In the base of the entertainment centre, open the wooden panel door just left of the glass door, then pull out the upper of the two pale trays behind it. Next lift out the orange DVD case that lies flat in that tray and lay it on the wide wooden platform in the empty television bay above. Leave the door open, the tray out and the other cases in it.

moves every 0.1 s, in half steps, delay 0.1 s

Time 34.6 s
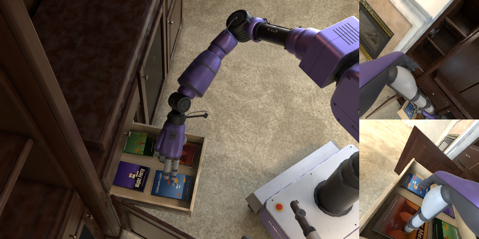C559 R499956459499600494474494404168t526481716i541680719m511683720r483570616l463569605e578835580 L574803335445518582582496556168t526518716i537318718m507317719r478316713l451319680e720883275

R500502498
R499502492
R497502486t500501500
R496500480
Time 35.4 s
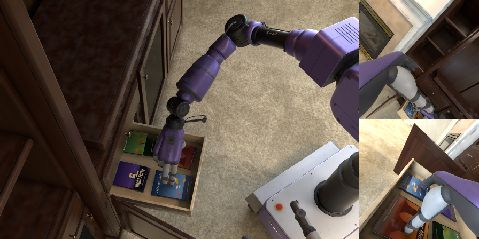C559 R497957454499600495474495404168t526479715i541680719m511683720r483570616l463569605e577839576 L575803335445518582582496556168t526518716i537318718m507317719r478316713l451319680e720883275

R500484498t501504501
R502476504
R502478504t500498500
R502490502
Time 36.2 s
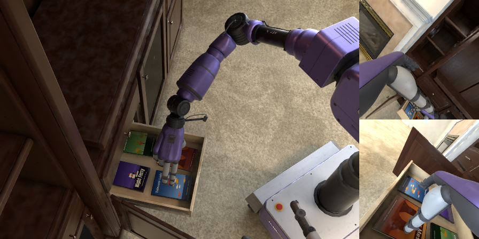C559 R497953453498600494474493404168t526481716i541680719m511683720r483570616l463569605e576837577 L574803335445518582583496556168t526518716i537318718m507317719r478316713l451319680e720883275

hold
hold
hold
hold
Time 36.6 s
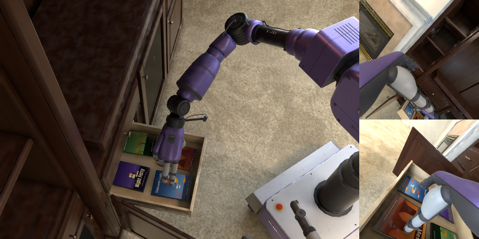C559 R497953453498600494474493404168t526481716i541680719m511683720r483570616l463569605e576837577 L574803335445518582582496556168t526518716i537318718m507317719r478316713l451319680e720883275

hold
hold
hold
hold
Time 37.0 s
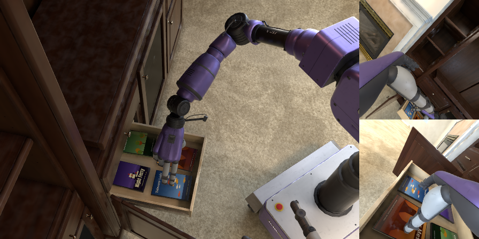C559 R497953453498600494474493404168t526481716i541680719m511683720r483570616l463569605e576837577 L574803335445518582582496556168t526518716i537318718m507317719r478316713l451319680e720883275

hold
hold
hold
hold
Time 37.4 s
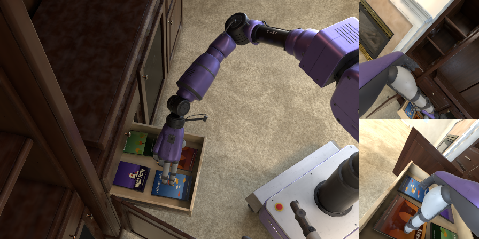C559 R497953453498600494474493404168t526481716i541680719m511683720r483570616l463569605e576837577 L574803335445518582582496556168t526518716i537318718m507317719r478316713l451319680e720883275

hold
hold
hold
hold
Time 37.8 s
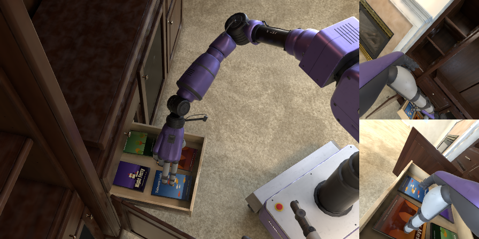C559 R497953453498600494474493404168t526481716i541680719m511683720r483570616l463569605e576837577 L574803335445518582582496556168t526518716i537318718m507317719r478316713l451319680e720883275

hold
hold
hold
hold
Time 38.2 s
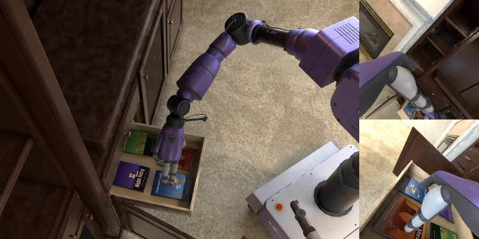C559 R497953453498600494474493404168t526481716i541680719m511683720r483570616l463569605e576837577 L574803335445518582582496556168t526518716i537318718m507317719r478316713l451319680e720883275

hold
hold
hold
hold
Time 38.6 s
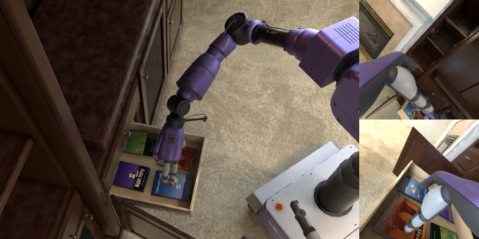C559 R497953453498600494474493404168t526481716i541680719m511683720r483570616l463569605e576837577 L574803335445518582582496556168t526518716i537318718m507317719r478316713l451319680e720883275

hold
hold
hold
hold
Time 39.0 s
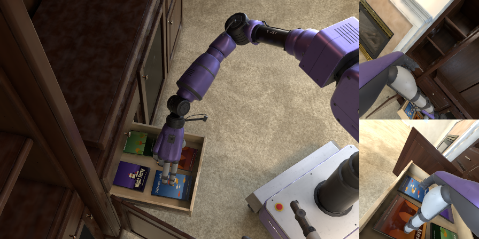C559 R497953453498600494474493404168t526481716i541680719m511683720r483570616l463569605e576837577 L574803335445518582582496556168t526518716i537318718m507317719r478316713l451319680e720883275

hold
hold
R505498513t500510502i500495500m500494500
R508500523502500500500t500517502i500489500m500488500
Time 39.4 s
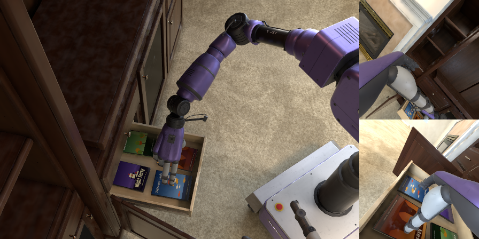C559 R497953454498600493474493404168t526482716i541680719m511683720r483570616l463569605e576837577 L574803335445518582582496556168t526518716i537318718m507317719r478316713l451319680e720883275

R509500527t500515501m500489500
R508500525502500498500t500503500i500496498m500489500
R507500527504500498500t500502499i500499499m500496500
R507502529i500497500m500495500
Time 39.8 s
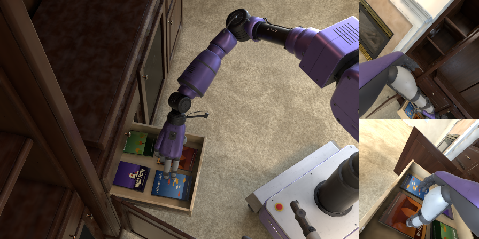C559 R499954459498600495474495404145t527497718i541668720m511668719r483570616l463569605e577834580 L574803335445518582583496556168t526518716i537318718m507317719r478316713l451319680e720883275

R509500529502500498500t500503500i500499500m500499500r500500499l500500499
R507500527502500498500t500510501i500494501m500494500r500501496l501500496
R507500527504498498500t499500500i500499500m500499500r500501500l501500500
R507500527r500500502
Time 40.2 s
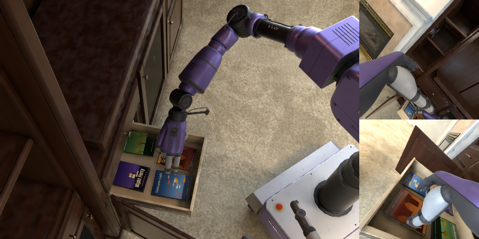C559 R500954465499600497474496404133t527504718i541663720m511664719r483571613l463569602e578831583 L574803335445518582583496556168t526518716i537318718m507317719r478316713l451319680e720883275

R507498527504500498500l500500502
R508502525t500498500
R504508516
R501512508
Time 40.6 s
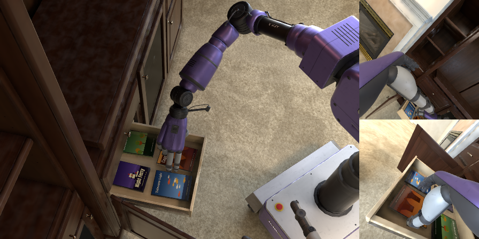C559 R502955470499600499474499403139t526499718i541665720m511665719r483570616l463569604e579827585 L575803335445518582583496556168t526518716i537318718m507317719r478316713l451319680e720883275

R502514502
R502514500
R502514500
R500516500
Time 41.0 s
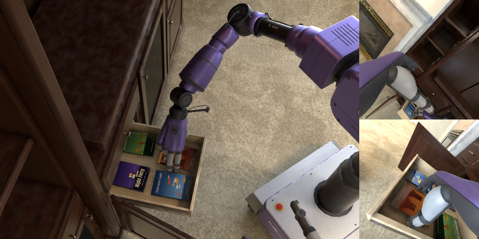C559 R502958470500600499474499403139t526499718i541665720m511665719r483570616l463569604e579830584 L574803335445518582582496556168t526518716i537318718m507317719r478316713l451319680e720883275

R502514502
R502512502
R502510502
R502512502
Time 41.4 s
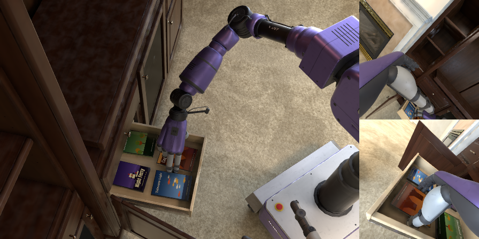C559 R502961470500600499474499403140t526499718i541665720m511665719r483570616l463569604e580832583 L575803335445518582583496556168t526518716i537318718m507317719r478316713l451319680e720883275

hold
R504512504m500501500
hold
hold
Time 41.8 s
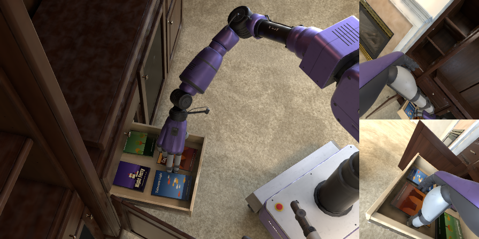C559 R501961470500600499475499403140t527498718i541665720m511664719r483570616l463569604e580832583 L575803335445518582582496556168t526518716i537318718m507317719r478316713l451319680e720883275

Rt500508500i500492500m500491501
Rt500512500i500489500m500487501
Rt500513500i500489500
Rt500503500i500501500m499500500
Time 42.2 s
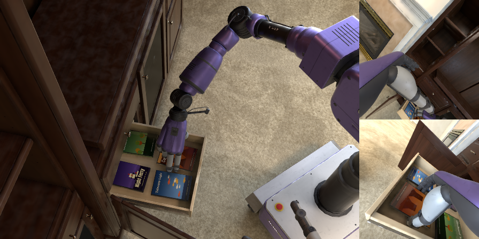C559 R501961470499600499475499403132t527501717i541658719m512659719r483570616l463569604e580832583 L575803335445518582582496556168t526518716i537318718m507317719r478316713l451319680e720883275

Rt500509501i500499500m499499500r500500498l500500498
Rt500515502i500495501m500496500r500500495l501500495
Rt501519502i499491501m500493501r500500495l501501495
Rm500493500r500500495l501501496
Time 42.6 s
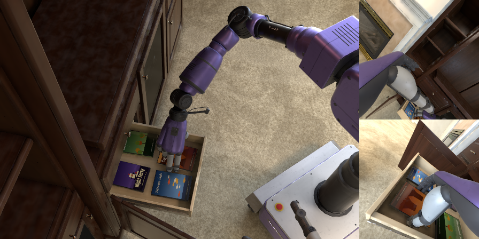C559 R501961470499600499475499403131t527502717i542658720m511659719r483570612l463569601e580832583 L575803335445518582582496556168t526518716i537318718m507317719r478316713l451319680e720883275

Rt500519501i499491500m499492500r500500495l501501496
Rr499501495l501501496
R506510505r499501495l501501496
R504506504r500501495l500501496
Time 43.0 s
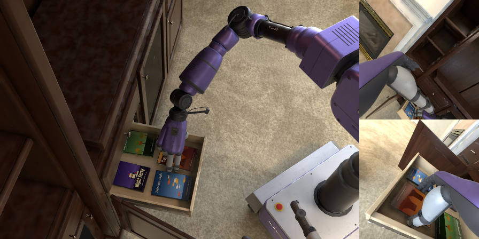C559 R501961470499600499475499403130t526502718i541658719m511659719r483571606l463570596e580832583 L575803335445518582582496556168t526518716i537318718m507317719r478316713l451319680e720883275

R504500504t501518501r500501495l500501496
R504490502
R504474502r499502497l500501497e489496493
R500456500
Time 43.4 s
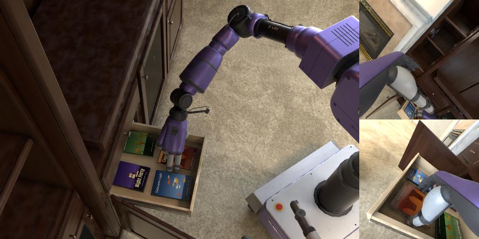C559 R502960470500600499474499403130t526503718i541658719m511659719r483571601l462572591e580832584 L574803335445518582583496556168t526518716i537318718m507317719r478316713l451319680e720883275

R498438500m500493500r499502498l500501498
R502426500r499503498
R502414504496500500500
R501404506490500501500
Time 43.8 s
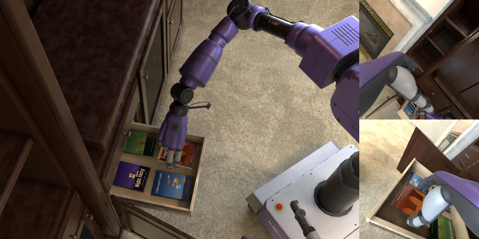C559 R501946470499600499474498403130t526503718i541658719m511659719r482574598l461573589e578822587 L574803335445518582583496556168t526518716i537318718m507317719r478316713l451319680e720883275

R503412510484500502500
R505434515482498502500
R506450517482498500500e503474508
R505464515488500499500e500488502
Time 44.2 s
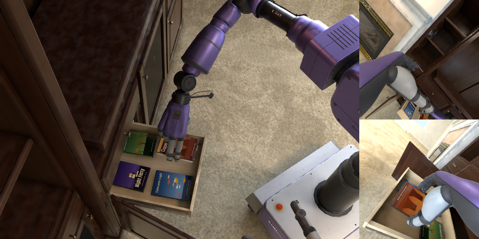C559 R502929470494599487475486404130t526503718i541658719m511659719r482575598l461573589e578803593 L575803335445517582583496556168t526518716i537318718m507317719r478316713l451319680e720883275

R503480510494500497500e500514498
Re502534496
hold
hold
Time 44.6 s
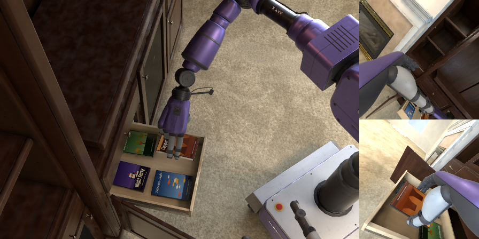C559 R502927471495598483475482405130t526503718i541658719m511659719r482575598l461573589e578797594 L574803335445518582582496556168t526518716i537318718m507317719r478316713l451319680e720883275

R503470508500504500500
R501448510500508500500
R499424512498510500500
R501412512498510500500e489412493 Le498500500
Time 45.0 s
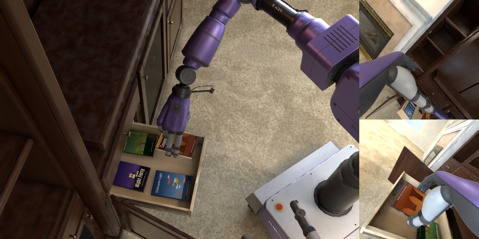C559 R501920471494598483470482406130t526503718i541658719m511659719r482575598l461573589e577789594 L574803335445518582583496556168t526518716i537318718m507317719r478316713l451319680e720883275

R495400510496512502500e500414496
R493388505494514501500e510418499
R495384506494516501500e513418495
R493386505496514502500e511422491
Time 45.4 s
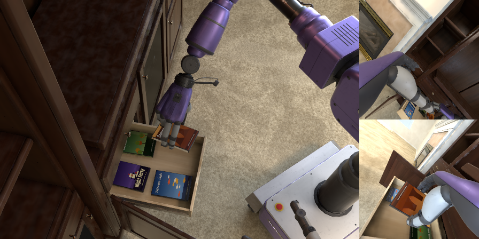C559 R498899472490598481459478411130t526503718i541658719m511659719r482575598l461573589e578766593 L574803335445517582583496556168t526518716i537318718m507317719r478316713l451319680e720883275

R493390505498514500500e509426487
R491392505498514500500
R491394505498514502500
R492392501496516502500
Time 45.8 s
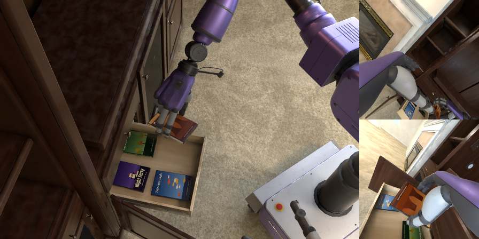C559 R496876472486597479448475418130t526503718i541658719m511659719r482575598l461573589e585747594 L574803335445517582583496556168t526518716i537318718m507317719r478316713l451319680e720883275

R492392501496516502500
R492390501498514502500
R492392503498514502500
R492392501498514502500
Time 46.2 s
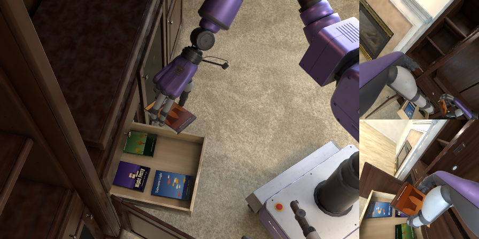C559 R493853472481596479438472426130t526503718i541658719m511659719r482575598l461573589e594726589 L574803335445517582583496556168t526518716i537318718m507317719r478316713l451319680e720883276

R490392501498516502500
R488390501498516502500e519406431
R482394504498516502500e515414429
R471398507498516500500e509424429
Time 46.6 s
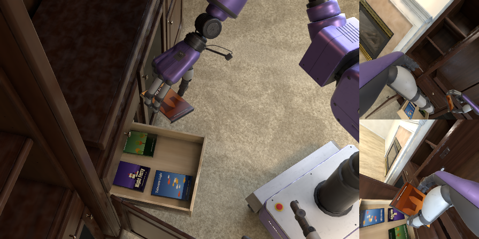C559 R490830473477595480430469436130t526503718i541658719m511659719r482575598l461573589e605705580 L574803335445517582583496556168t526518716i537318718m507317719r478316713l451319680e720883275

R451408509500516498500
R432422514502514496500
R414442516502512496500e442490452
R404462521502510496500e421514468
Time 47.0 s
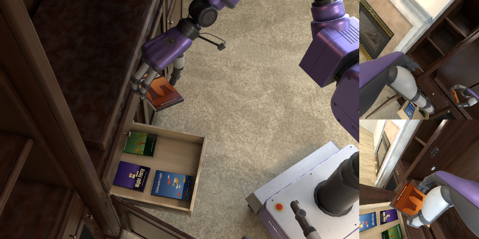C559 R478812475478596484422472444130t526503718i541658719m511659719r482575598l461573589e610691568 L575803335445518582582496557168t526518716i537318718m507317719r478316713l451319680e720883275

R397484524504508496500e403536481
R393496524504506496500
R393504524502506496500
R393506526502506498500
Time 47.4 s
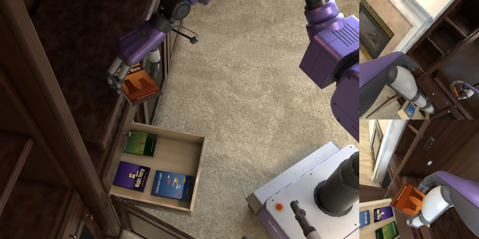C559 R456809479486598489417482447130t526503718i541658719m511659719r482575598l461573589e595699568 L575803335445518581582496557168t526518716i537318718m507317719r478316713l451319680e720883275

R397508526504506500500
R399508523504506500500
R408508521502506502500e409556459
R416510522502506502500e420552456
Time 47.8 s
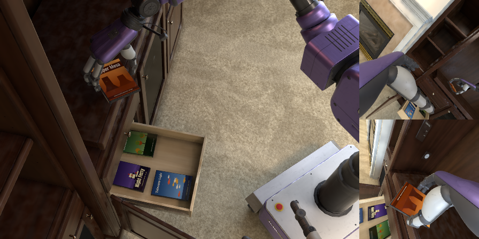C559 R434811484494600494415491448130t526503718i541658719m511659719r482575598l461573589e576711564 L575803335445518581582496557168t526518716i537318718m507317719r478316713l451319680e720883275

R421510523502506504500
R426510519502506504500
R428510517504506502500
R430512517504504502500
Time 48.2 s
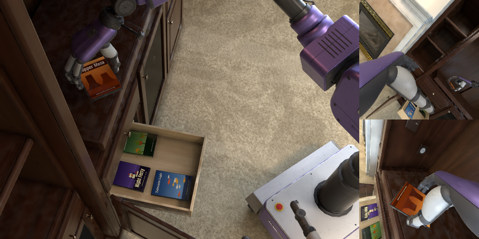C559 R418813487498600497413497451130t526503718i541658719m511659719r482575598l461573589e562720556 L574803335445518581582496557168t526518716i537318718m507317719r478316713l451319680e719883275

R432514518504504502500
R436522518504504502500e434544417
R454530514502504504500e446542437
R479540508e465542471
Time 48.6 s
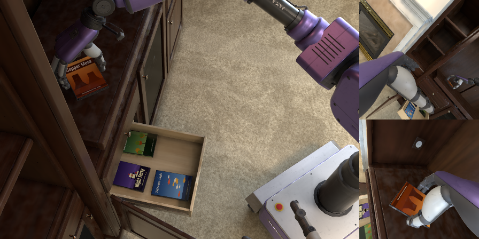C559 R403816490502600499412502452130t526503718i541658719m511659719r482575598l461573589e549728543 L574803335445518581582496557168t526518716i537318718m507317719r478316713l451319680e720883275

R497540508e478538494
R503532506e482534496
R504520502e483528490
R506514503
